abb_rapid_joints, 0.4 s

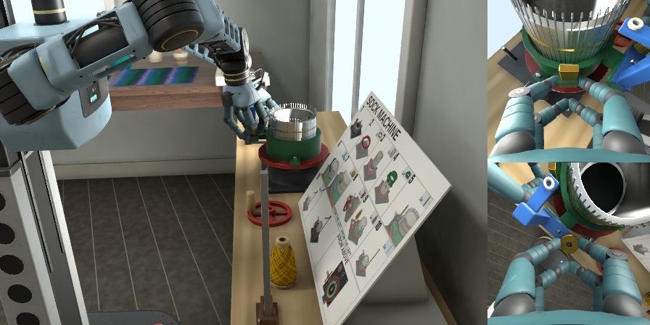R joints 116 3 -115 91 -70 59 -54, 441 80 898, 13 12 -98, 71 -71 0, 17, tips 19 -16 130, 19 18 131, -19 5 126, -19 -4 126. L joints 77 73 -93 115 -86 37 -110, 499 189 854, 38 -55 -74, -82 -57 0, 19, tips 19 17 130, 19 -18 130, -19 -4 125, -19 4 125. Torso joints 623. Base. Camera 446 -1002 1321, -2 91 -42, 100 0 -4
T_ROB_R: MoveAbsJ [115.5,2.7,-115.1,91.3,-69.7,59.4,-54.5], vmax, fine, tool0;
T_ROB_R: g_MoveTo 17.5;
T_ROB_R: Set_thumb [18.6,-15.8,129.7];
T_ROB_R: Set_index [18.6,17.9,130.6];
T_ROB_R: Set_middle [-18.6,4.7,125.8];
T_ROB_R: Set_ring [-18.6,-4.4,125.6];
T_ROB_L: MoveAbsJ [77.3,72.8,-92.6,114.6,-86.4,37.3,-109.8], vmax, fine, tool0;
T_ROB_L: g_MoveTo 19.2;
T_ROB_L: Set_thumb [18.7,17.3,130.0];
T_ROB_L: Set_index [18.6,-18.1,130.1];
T_ROB_L: Set_middle [-18.6,-4.4,125.0];
T_ROB_L: Set_ring [-18.6,4.4,125.3];
Set_torso [623.0];
Set_base [0.0,0.0,0.0];

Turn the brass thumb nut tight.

T_ROB_R: MoveAbsJ [117.5,0.4,-116.4,91.4,-69.4,59.0,-40.0], vmax, fine, tool0;
T_ROB_R: g_MoveTo 2.9;
T_ROB_R: Set_thumb [19.1,17.2,109.7];
T_ROB_R: Set_index [18.6,-29.1,93.6];
T_ROB_R: Set_middle [-18.6,-28.3,97.8];
T_ROB_R: Set_ring [-18.6,28.6,97.6];
T_ROB_L: MoveAbsJ [77.3,73.0,-92.6,114.8,-86.7,37.2,-109.5], vmax, fine, tool0;
T_ROB_L: g_MoveTo 4.3;
T_ROB_L: Set_thumb [19.0,-19.6,107.4];
T_ROB_L: Set_index [18.6,33.1,77.0];
T_ROB_L: Set_middle [-18.6,31.6,89.0];
T_ROB_L: Set_ring [-18.6,-31.6,89.3];
Set_base [0.0,0.2,0.0];
